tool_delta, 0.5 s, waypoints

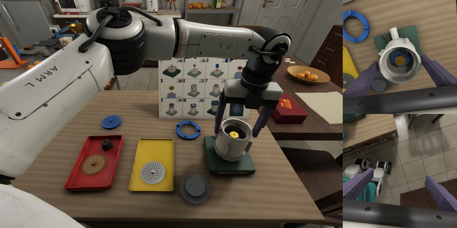R 391 106 -24, 0 100 0, 89 0 -45, 128. L 203 368 344, 0 100 0, 99 0 -14, 107. Base. Head 27 41. Camera 509, 0 66 76, 100 0 0

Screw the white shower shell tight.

R500500500 L500500499500500396500 B500500500
